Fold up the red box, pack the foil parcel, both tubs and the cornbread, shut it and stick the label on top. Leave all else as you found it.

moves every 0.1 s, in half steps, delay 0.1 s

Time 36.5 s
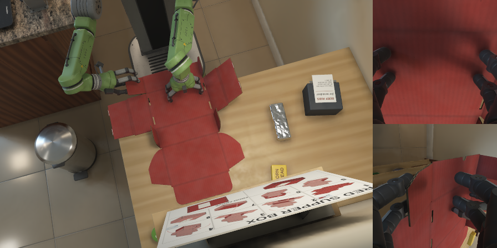C574 R419803382571565527560424523050t518467647i518533646m482532646r482466647e383757441 L472811371500600499597500525111t518564647i518437646m482437646r482563646e478748449

R561456514
R570474517r500503500
R573492518r500504499 Li500505502r500494502
R570514517
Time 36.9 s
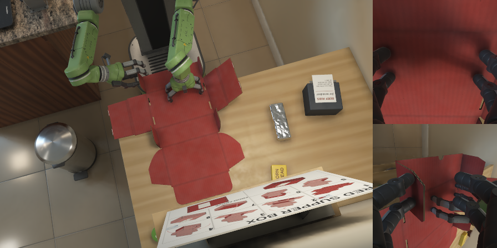C574 R431793385571565527561424523050t518467647i518533646m482532646r482465647e386755445 L472811371500600499597500525111t518563646i518436646m482437646r482563646e478748449

R565534516r500504499
R555552514r500503500
R542548509 Li500506502r500494502
R521528504r500500501
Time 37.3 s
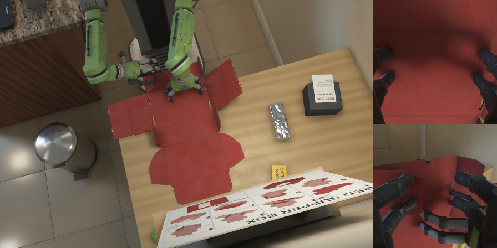C574 R444799389571565528560424523050t518467647i518533646m482532646r482468646e389759447 L472811371500600499597500525111t518563646i518436646m482437646r482563646e478748449

Rr500498500
Rr500498500
Lt500499501
Rt500499500
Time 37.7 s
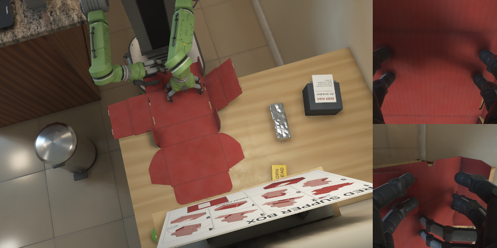C574 R447803389571564528560423523049t518468646i518533646m482532646r482468646e389760448 L472811371500600499597500525111t518563646i518437647m482437646r482563646e478749449

R500498503501500502500t500497500i500502500m500503500r500497500
R487484530516502511500t500492500i500507500m500508500r500492500 L502528509i500506502r500494502
R474472559531506522500t500493500 L502532509
R468486564535506524500r500493500 Lt500498500
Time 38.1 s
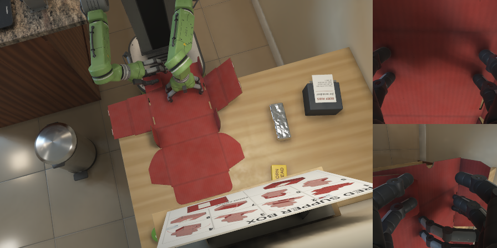C574 R445801392570565530562424520054t518465647i518534646m482535646r482466646e389759449 L472811371500600499597500525111t518563647i518437647m482437646r482563647e478748449

R468514551529504518500m500502500 Li500506502
R469554528517502510500r500497500 Lr500494502
R472580506508500504500r500499500
R486560475498500501500r500501500
